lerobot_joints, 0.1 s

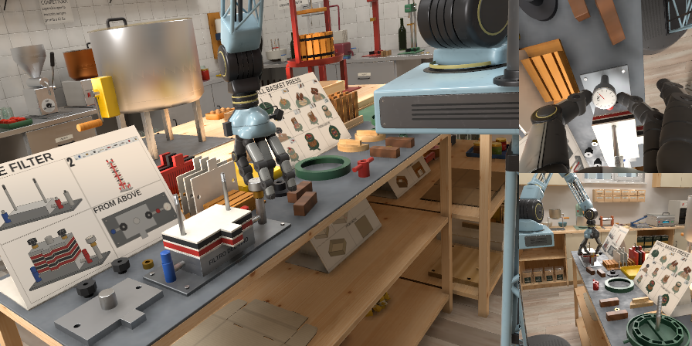R joints -59 42 -43 133 65 31 165, 494 170 123, 0 0 -100, -92 39 0, 41, tips 0 -35 176, 30 95 176, 0 30 178, -30 94 176. Torso joints 659. Base. Camera -110 1036 472, 54 -79 -30, -84 -52 -13
{"j1.pos": -58.7, "j2.pos": 42.1, "j3.pos": -43.3, "j4.pos": 132.5, "j5.pos": 65.1, "j6.pos": 30.5, "j7.pos": 165.1, "grip.pos": 27, "thumb_x.pos": 0.0, "thumb_y.pos": -34.6, "thumb_z.pos": 176.0, "index_x.pos": 30.3, "index_y.pos": 95.2, "index_z.pos": 175.9, "middle_x.pos": 0.0, "middle_y.pos": 29.5, "middle_z.pos": 178.1, "ring_x.pos": -30.3, "ring_y.pos": 94.3, "ring_z.pos": 176.2, "t1.pos": 658.6, "forward.pos": 0.0, "left.pos": 0.0, "turn_left.pos": 0.0}

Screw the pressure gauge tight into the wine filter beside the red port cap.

{"j1.pos": -58.0, "j2.pos": 41.8, "j3.pos": -42.4, "j4.pos": 132.5, "j5.pos": 64.6, "j6.pos": 29.9, "j7.pos": 162.0, "grip.pos": 28, "thumb_x.pos": 0.0, "thumb_y.pos": -35.6, "thumb_z.pos": 176.0, "index_x.pos": 30.3, "index_y.pos": 95.3, "index_z.pos": 175.8, "middle_x.pos": 0.0, "middle_y.pos": 30.5, "middle_z.pos": 178.1, "ring_x.pos": -30.3, "ring_y.pos": 94.2, "ring_z.pos": 176.8, "t1.pos": 658.6, "forward.pos": 0.0, "left.pos": 0.0, "turn_left.pos": 0.0}
